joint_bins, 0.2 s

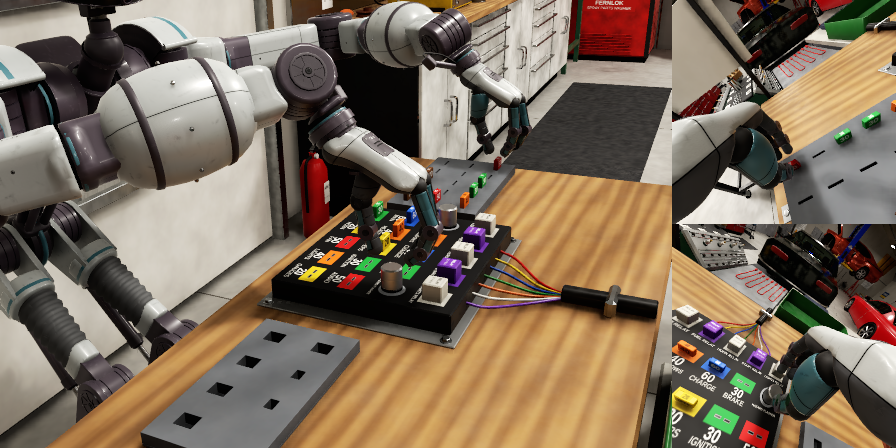R joints 130 42 -82 101 -116 76 -126, 850 -119 104, 2 0 -100, 99 11 2, 36, tips 21 29 153, 34 86 155, 8 86 155. L joints 131 77 -87 107 69 -65 40, 765 476 67, 5 1 -100, -99 -10 -5, 15, tips 21 -40 153, 34 -76 154, 9 -76 154. Torso joints 272. Base. Camera 1289 -915 525, -51 76 -39, 84 54 -4

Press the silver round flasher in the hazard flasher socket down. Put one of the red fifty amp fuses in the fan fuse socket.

131 124 125 119 130 124 124 77 128 128 128 128 128 128 129 127 128 128 128 128 128 128 129 128 32 128 128 128 128 128 128 128 128 128 126 128 128 128
